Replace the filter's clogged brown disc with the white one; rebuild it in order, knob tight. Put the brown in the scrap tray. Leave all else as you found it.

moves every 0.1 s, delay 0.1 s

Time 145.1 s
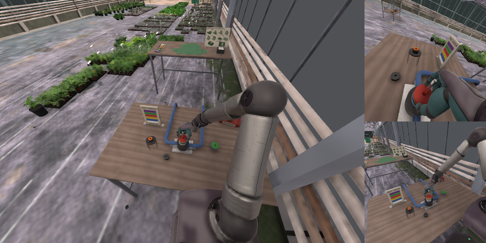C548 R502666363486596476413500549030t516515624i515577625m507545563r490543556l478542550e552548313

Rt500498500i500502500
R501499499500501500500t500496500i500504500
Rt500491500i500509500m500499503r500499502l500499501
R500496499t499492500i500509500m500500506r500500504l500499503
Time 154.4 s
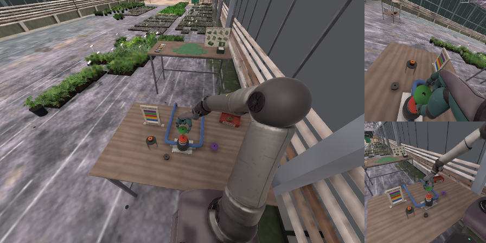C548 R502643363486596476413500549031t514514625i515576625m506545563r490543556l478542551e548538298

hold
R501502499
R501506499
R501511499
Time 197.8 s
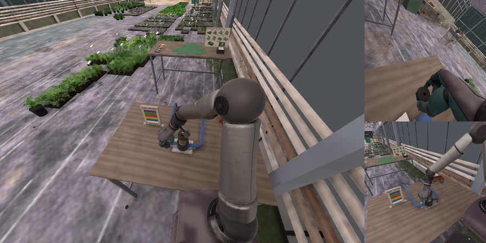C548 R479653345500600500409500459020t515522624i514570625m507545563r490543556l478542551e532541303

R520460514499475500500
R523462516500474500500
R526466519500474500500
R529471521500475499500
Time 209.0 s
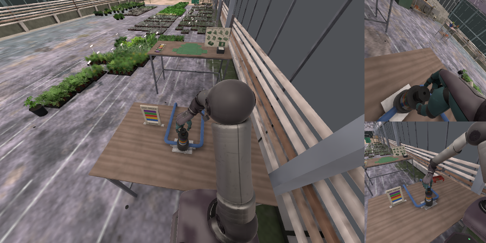C548 R502645363500600500404500472029t515516625i515577626m506544574r490540566l478539559e527542303

R501499499501562500500t500499500i500498500
R502499498501567500500t502510498i501488497m500500499r500501498l500501499
R503499498501551501500t505523494i503478492m501500497r500500497l501501498
R503499499t507532490i504470488r500500497l501501497
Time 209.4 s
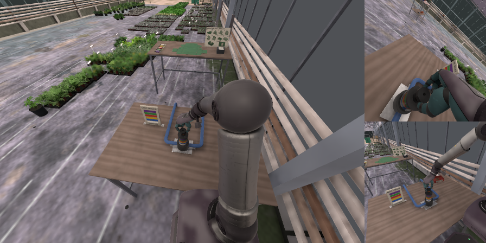C548 R502646363501600500404501527023t512519625i515570626m506544574r490540566l478539559e528536292

Rt512531491m500500497r500500497
R503498501500505500500t514530491i503471489m500500497r500500497l500500498
Rt515530491m500500497r500500497l500500498
R503498500m500500497r500500497l500500498
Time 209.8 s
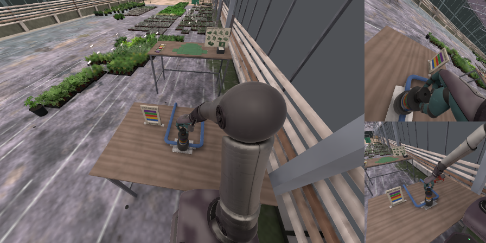C548 R502646363500600500413500550021t509521624i514570625m506544570r490540562l479540556e529534288

hold
R502498499501511500500t510531489i506469488m500500497r500501497l500501498
R502498499501529500500
R501498498501542500500t509531490i503467487m500500497l500501498
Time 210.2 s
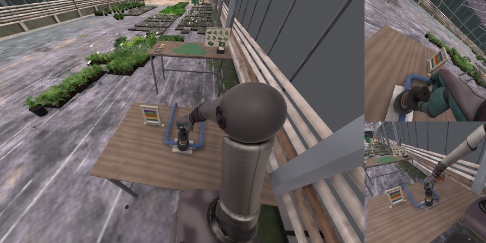C548 R502646363500600500415500553020t513522624i517571626m506544567r490540559l479540554e529534287

R498499495500544500500i492467486r499501498l500501498
R499499496500542499500t511530490i493467485m500501498
R502499500500539499500t516531490i500467487
R502499500500535500500t518531490r500502499
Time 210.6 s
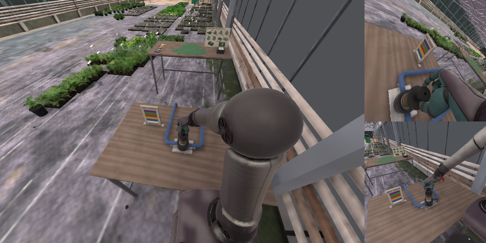C548 R502646363500600500442500581019t509523623i520570626m506544564r490541557l478541551e527532279

R504499501501532500500
R505499501501530500500
R504499500501530499500e434521472
R504498500501524499500t515529489i499468486e440522475
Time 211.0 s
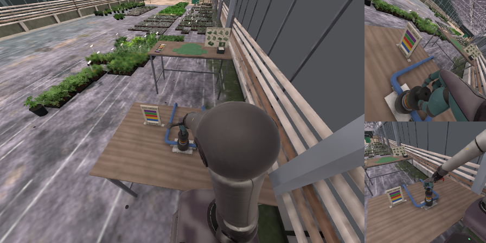C548 R502646363499600499479501598017t513524624i522569626m507545563r490543556l478542551e516533273

R505498500501516498500e458517482
Re475511490
Rt516529489i503470488
Rt504529490i505469488
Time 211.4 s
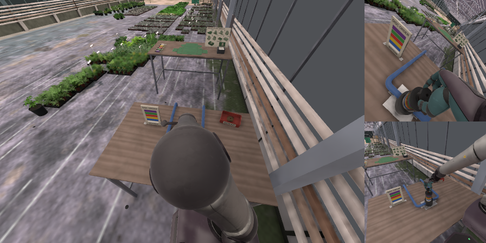C548 R501645363500600500498500600018t513524624i515569625m507545563r490543556l478542551e504537267

R510498499500503499500
hold
R509498499
Rt503520494i502477492
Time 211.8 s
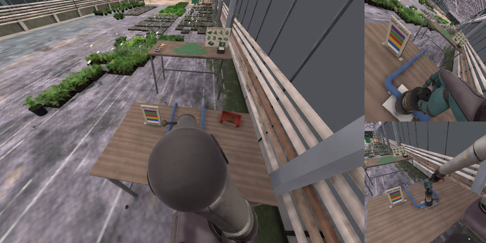C548 R501645363499600500499500600018t514524624i517569625m507545563r490543556l478542551e503538267

R508498499500501499500t501506499i500493499
R508498499500500499500t500498500i499501500
Rt499496500i499503500e491505498
R507499499500501499500t499493500i499506500m500500501r500499501l500500501
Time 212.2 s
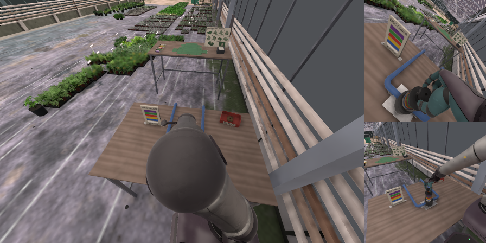C548 R502645363499600500500500600020t515523624i519571626m507545563r490543556l478542551e503538267

R503499499t499489500i498510499m500499505r500498504l500498504
R499499499500501499500t500492500i497510499m500500506r500499503l500499503e486508495
Rt501496500i498504499m500500506r500498506l501498505e483509494
R500499499i499500500m500500506r500499504l500500503e479512493
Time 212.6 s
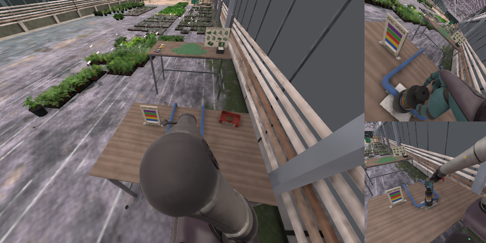C548 R502645363500600500501500600035t514513624i516581625m507544567r490542559l478540554e499539266

Rm500499505r500500504l500500503e476515493
Rr500500503l500500502e473518493
Re470521492
Rm500500501r500500502l501500501e468524492
